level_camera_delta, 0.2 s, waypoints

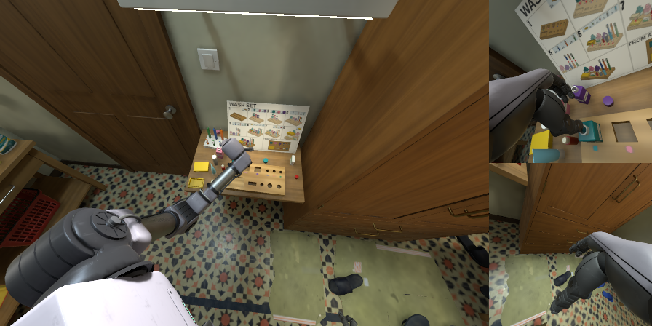R 310 772 -224, 0 100 0, 71 0 70, 96, tips 15 -12 123, 26 105 124, 5 106 125, -16 106 122, -40 102 103. L -55 734 486, 1 100 0, 23 0 -97, 47, tips 15 -16 124, 23 -77 125, 5 -78 125, -11 -40 66, -27 -37 59. Base. Head 45 60. Camera 856, 0 87 50, 100 0 0

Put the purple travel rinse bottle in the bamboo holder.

R499500500500501499500t500500500i500500500r500500500 L500500540499459501499t500500500i500500500m500500500r500500499l500500500 B500500500 E499500
